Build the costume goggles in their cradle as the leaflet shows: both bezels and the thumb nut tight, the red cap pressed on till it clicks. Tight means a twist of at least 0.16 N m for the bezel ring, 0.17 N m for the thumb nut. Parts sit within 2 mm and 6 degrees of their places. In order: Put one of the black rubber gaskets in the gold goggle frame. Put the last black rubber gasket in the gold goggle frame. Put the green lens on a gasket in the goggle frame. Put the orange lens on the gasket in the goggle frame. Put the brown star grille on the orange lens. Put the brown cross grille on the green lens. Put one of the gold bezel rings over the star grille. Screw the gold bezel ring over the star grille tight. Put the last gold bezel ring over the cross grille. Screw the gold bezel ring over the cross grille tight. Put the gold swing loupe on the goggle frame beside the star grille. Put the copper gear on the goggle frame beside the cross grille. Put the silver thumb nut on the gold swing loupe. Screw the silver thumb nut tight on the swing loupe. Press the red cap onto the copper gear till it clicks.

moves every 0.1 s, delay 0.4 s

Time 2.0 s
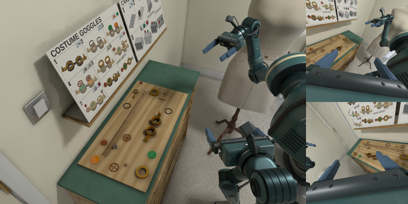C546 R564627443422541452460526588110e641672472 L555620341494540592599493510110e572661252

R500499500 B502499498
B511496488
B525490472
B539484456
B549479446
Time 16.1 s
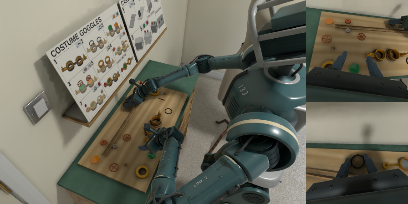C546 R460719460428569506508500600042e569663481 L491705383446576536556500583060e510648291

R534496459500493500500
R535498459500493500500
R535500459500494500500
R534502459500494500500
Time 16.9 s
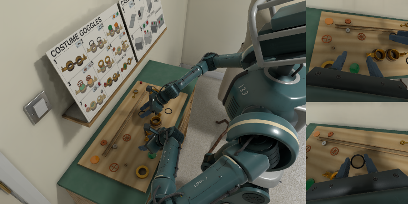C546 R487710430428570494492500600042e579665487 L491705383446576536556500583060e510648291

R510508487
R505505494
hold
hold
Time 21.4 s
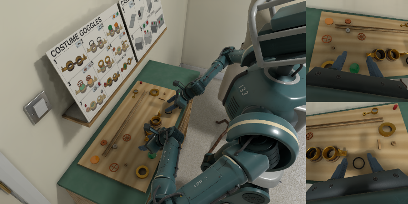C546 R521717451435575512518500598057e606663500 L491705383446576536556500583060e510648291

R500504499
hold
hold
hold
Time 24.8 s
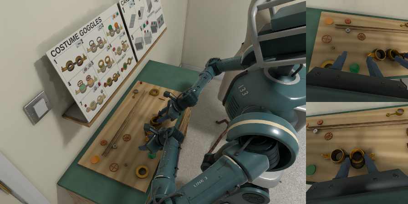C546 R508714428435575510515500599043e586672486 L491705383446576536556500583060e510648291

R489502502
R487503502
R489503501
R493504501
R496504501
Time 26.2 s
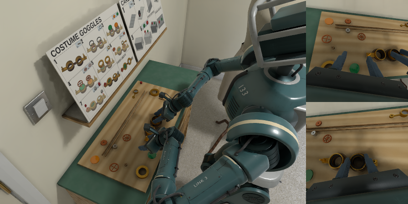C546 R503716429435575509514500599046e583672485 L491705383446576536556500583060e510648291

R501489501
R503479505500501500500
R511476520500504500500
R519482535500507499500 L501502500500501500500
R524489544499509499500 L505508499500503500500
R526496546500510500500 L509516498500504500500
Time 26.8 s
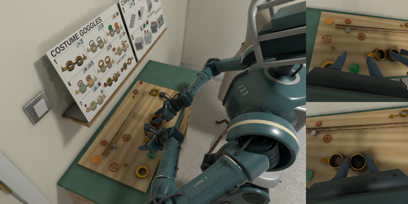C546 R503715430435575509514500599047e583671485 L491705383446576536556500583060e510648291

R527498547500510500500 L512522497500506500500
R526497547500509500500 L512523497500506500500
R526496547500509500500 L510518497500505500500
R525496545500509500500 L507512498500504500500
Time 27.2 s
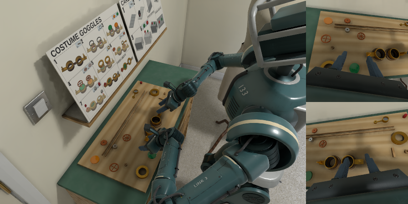C546 R510707442436576514522500598047e591666493 L492706383446576537557500582060e510648290

R522496540500508500500 L503506499
R519497533501507500500
R514498525501505500500
R509499516500503500500
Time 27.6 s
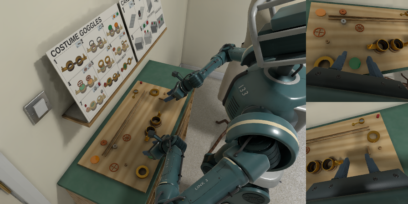C546 R521706462439576523535500594047e607658502 L496715382449576541563500577060e512651288

R504500508 L500500500
hold
hold
hold
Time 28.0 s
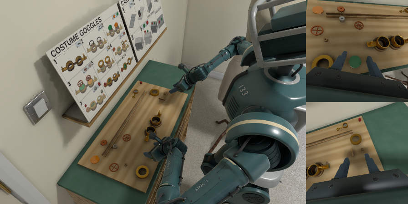C546 R528705476441575529544500590047e619651506 L497716382450576542565500576060e513652288

L501508500500500500489e499501502
L501515500
L501518499
L501515499501500500500
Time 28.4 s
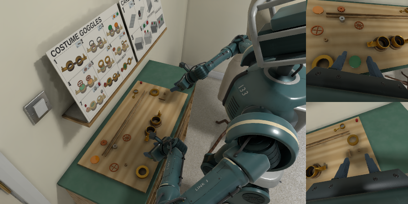C546 R529705478442576529545500589047e620649507 L497716382450576542565500576060e513652288

L501512500
L501508500
L500504500
hold
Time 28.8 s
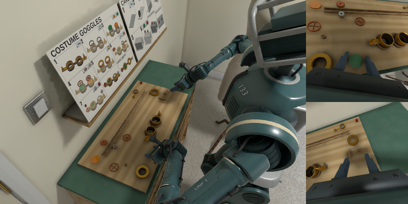C546 R529705478442576529545500589047e620649507 L497722382450576542565500576049e513653289

hold
hold
hold
L500502500500500499497
L500501500
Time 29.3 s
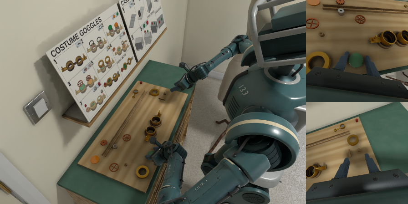C546 R530705478442576529545500589047e620649507 L498724382450575543565500576049e514655289

L501500500500500499497
hold
L500500500500500500497
L500500500
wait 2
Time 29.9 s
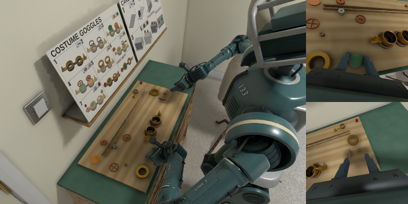C546 R529705478442576529545500589047e620649507 L498724381450575543565500576043e514655289

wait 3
L500487500
L500472502
L500461512500501500500
L501462524500503500500
L503475540500505500500
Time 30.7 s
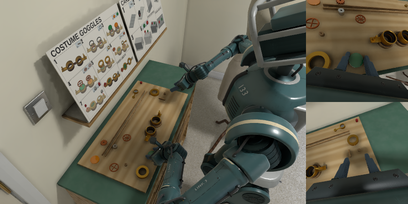C546 R529705478442576529545500589047e620649507 L498724381450575543565500576042e514655289

L504491551500507500500
L504507550500506500500
L503514542500505500500
L503516527500504500500
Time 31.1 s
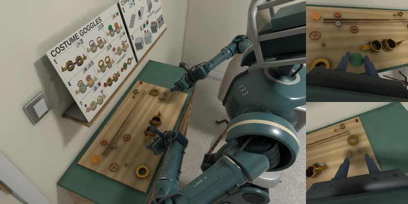C546 R529705478442576530545500589047e620649507 L498709388451575544567500574042e510650291

L502513516
L500508507
hold
hold
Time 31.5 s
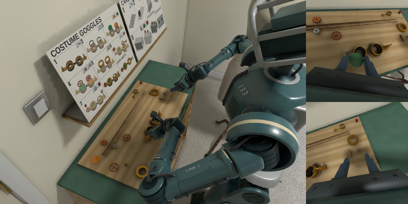C546 R529705478442576530545500589047e620649507 L499711406454575547572500569042e505654309

hold
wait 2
L497501504
L493502508
L491503510
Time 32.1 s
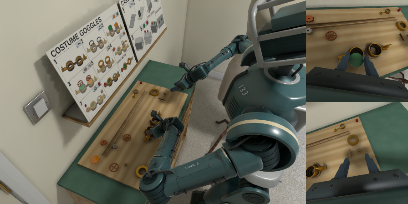C546 R529705478442576529545500589047e620649507 L499714410455575548574500568042e505656313

L492503508
L495503505
L498504503
L499503501
hold
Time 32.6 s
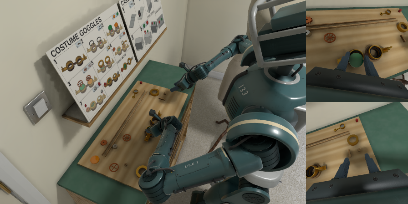C546 R529705478442576529545500589047e620649507 L497715413455575548573500568042e504657315

hold
hold
L500500500500501500504
hold
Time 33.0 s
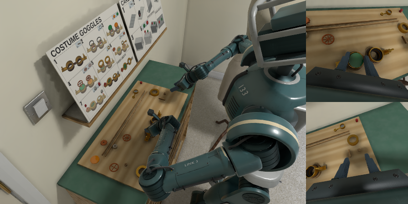C546 R529705478442576530545500589047e620649507 L496717414455575548574500568042e504657317

L500500500500500500500
hold
hold
hold
L492494495500498500513
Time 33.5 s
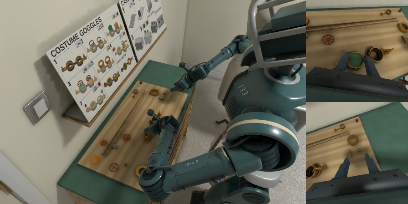C546 R529705478442576529545500589047e620649507 L496717414456575549574500567046e504657317

L481489489500496500500
L466490480500494500500
L457496474500492500500
L451499470500491501500
L450500470500491501500
L450500471501491501500
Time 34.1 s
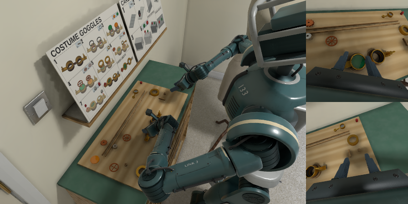C546 R529705478442576529545500589047e620649507 L492714412454575547572500569056e504655315

L449500470501490502500
L450500470501490502500
L450500470501491502500
L451500471501491502500
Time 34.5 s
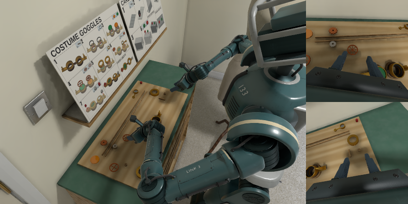C546 R529705478442576529545500589047e620649507 L473713400448575542563500578059e504651306

L452501471501491502500
L456503473501491502500
L463505477501493502500
L474506484501495501500
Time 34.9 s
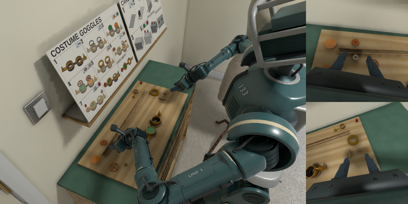C546 R529705478442576529545500589047e620649507 L452713388441573535552500585059e505648301

L483506490
L492504496
L498502499500499501500
hold
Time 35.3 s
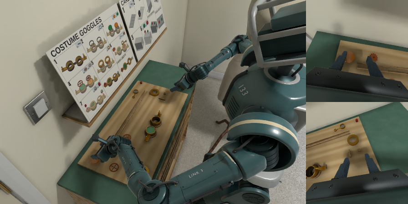C546 R529705478442576530545500589047e620649507 L434714376436571529541500591059e505647300

L501500500500500500500
hold
hold
hold
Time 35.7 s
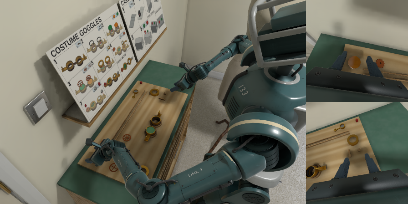C546 R529705478442576529545500589047e620649507 L429716374434570528539500592059e505648301

L500507499500497500497
L500514499500495500496
L501517500500495500500
L500513499500495500497
L500510499500496500500
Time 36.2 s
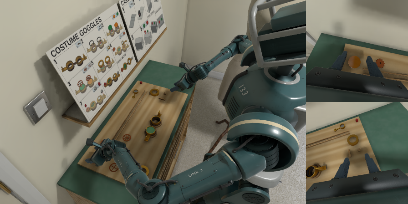C546 R529705478442576529545500589047e620649507 L430716374434570528539500592059e505648301

L500507499499498500497
L500505499499499500500
hold
hold
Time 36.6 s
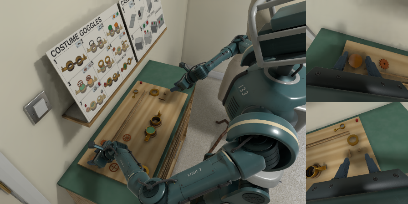C546 R529705478442576529545500589047e620649507 L430722373433570523532500595052e505652304

hold
hold
L500500500500500500497
hold
hold
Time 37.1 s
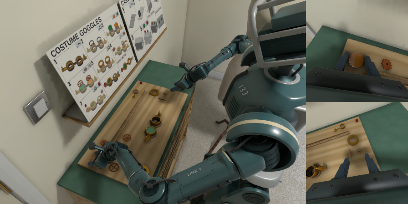C546 R529705478442576529545500589047e620649507 L430724373432570521530501595049e505653305

L500500500500500500497
hold
L500500500500500500497
hold
hold
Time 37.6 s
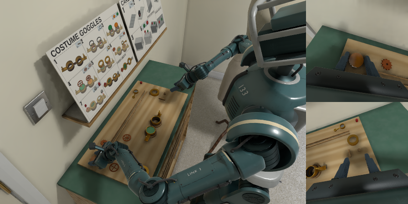C546 R529705478442576529545500589047e620649507 L430724373432570521530500595043e505653305

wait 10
L501487501e497490497
L505476504500501500500
L518472512500504499500
L533477522499508498500
L541484528499510498500
L545492531499511498500
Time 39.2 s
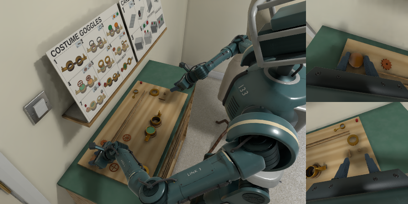C546 R529705478442576529545500589047e620649507 L430722373432570521530500595043e505652305

L546496532499512498500
L547496533500512499500
L547497533500512499500
L547498532500512499500
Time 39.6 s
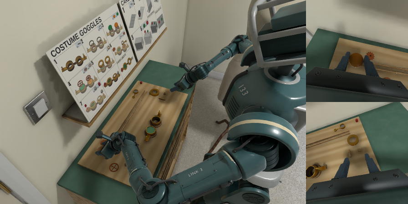C546 R529705478442576529545500589047e620649507 L441712381436572527539501592043e504647301

L547499532500512500500
L546499532500511500500
L547500532501511500500
L546500532501512500500
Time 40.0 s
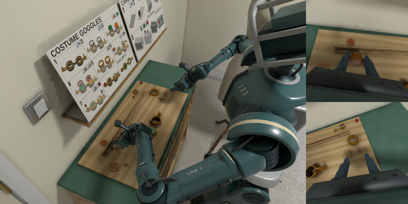C546 R529705478442576529545500589047e620649507 L461710395442573537554501584043e504648304

L547501532501512501500
L546501532502511501500
L540504527502510501500
L534506523501509501500
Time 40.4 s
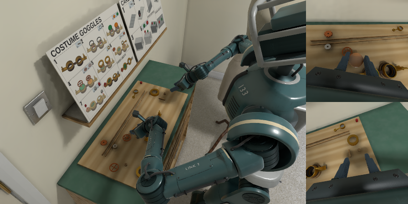C546 R529705478442576530545500589047e620649507 L480710409449573546567500574043e503651311

L524508516501506501500
L515508510501503500500
L507505504
L502502502500501500500
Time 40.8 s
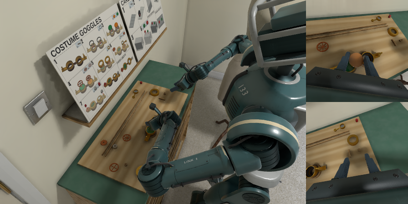C546 R529705478442576530545500589047e620649507 L499711422456571555579500562043e504656321

hold
hold
hold
L497501505
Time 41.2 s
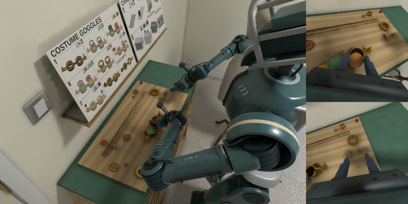C546 R529705478442576529545500589047e620649507 L506714427459570558582500557043e505660325

L494503510
L493504512
L494504510
L496505506
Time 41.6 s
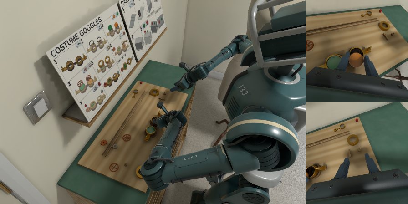C546 R529705478442576529545500589047e620649507 L506714427459570558582500557043e505659325

L498505503
hold
hold
hold
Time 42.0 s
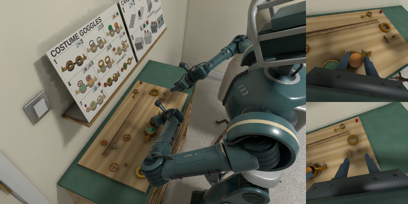C546 R529705478442576530545500589047e620649507 L503716431459570558582500557043e505660329

hold
hold
hold
hold
L500500500500500500504
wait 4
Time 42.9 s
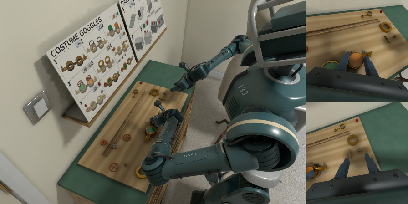C546 R529705478442576529545500589047e620649507 L503717432459570558582500557043e505660330

hold
L494495495500498500513
L486490490500496500500
L472491482499493499500
L462496476498491499500
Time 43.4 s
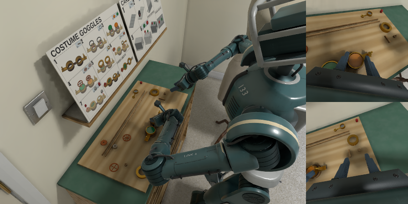C546 R529705478442576529545500589047e620649507 L503717432459570558582500557047e505660330

L457499473499489499500
L456500472499489499500
L456500472499489500500
L457500472500489500500
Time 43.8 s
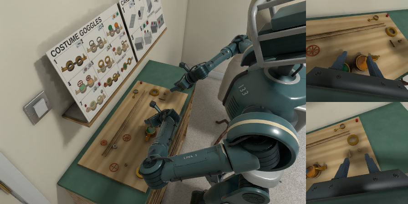C546 R529705478442576529545500589047e620649507 L495714426456571555578500563060e504658326

L463503475500490500500
L470505480500492501500
L479506486500495501500
L486505491500497500500
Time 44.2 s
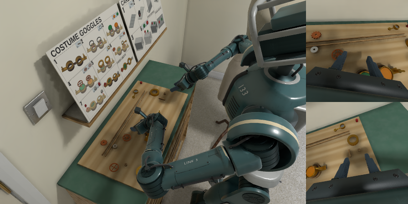C546 R529705478442576529545500589047e620649507 L479714416449572547568500573060e503654318

L493502496500498500500
hold
hold
hold
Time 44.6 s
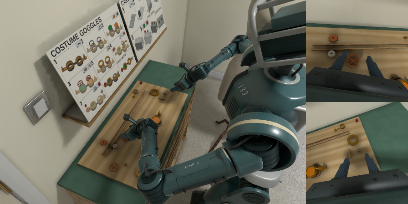C546 R529705478442576529545500589047e620649507 L465716406444572541559500581060e503653313

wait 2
L501508500500498500497
L501515500500496500508
L501517500500495500497
L500514500500496500500
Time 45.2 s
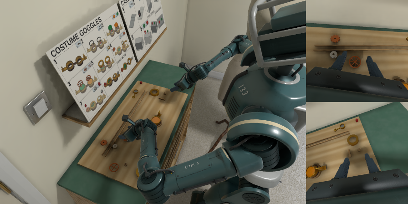C546 R529705478442576529545500589047e620649507 L464716406443572540558501581060e504653313

L501511500499497500500
L501508499499497500497
hold
hold
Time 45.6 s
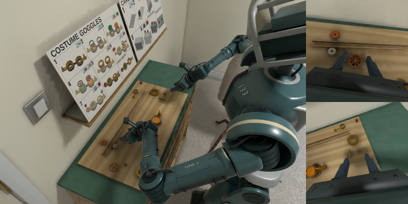C546 R529705478442576529545500589047e620649507 L465721406441572537554500584054e505656315

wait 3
L499501500500500500497
L499500500500500500508
L499500500500500500508
hold
hold
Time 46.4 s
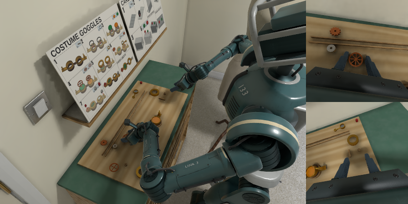C546 R529705478442576529545500589047e620649507 L465724406440572535551501586051e505659316

L500500500500500500497
hold
L500500500500500500497
hold
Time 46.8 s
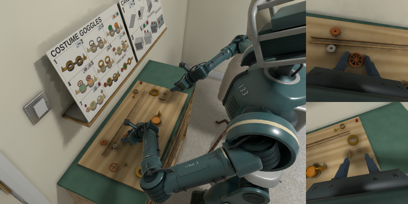C546 R529705478442576529545500589047e620649507 L465724406440572535551501586047e505659316

L500500501500500500497
hold
hold
L500500500500500500496
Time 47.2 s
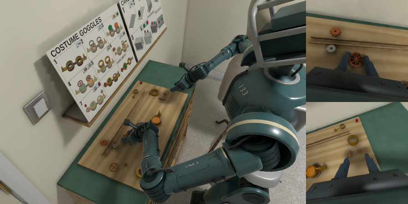C546 R529705478442576529545500589047e620649507 L465724405440572535551501586042e505659316

L500500500500500500508
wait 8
L501488500
L503476501500501500500
L513469506499506499500
L525470512498512498500
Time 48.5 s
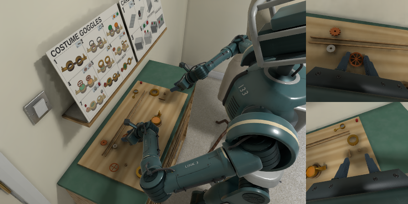C546 R529705478442576529545500589047e620649507 L465724406440572535551501586041e505659316

L534481517498516498500
L539492519499518499500
L541499520500518499500
L541500520500518499500
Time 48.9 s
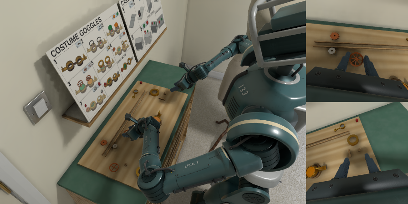C546 R529705478442576529545500589047e620649507 L467716407442573537554501584041e504655315

L542501520501519500500
L540502519502518500500
L536505517502516501500
L530507515502514501500
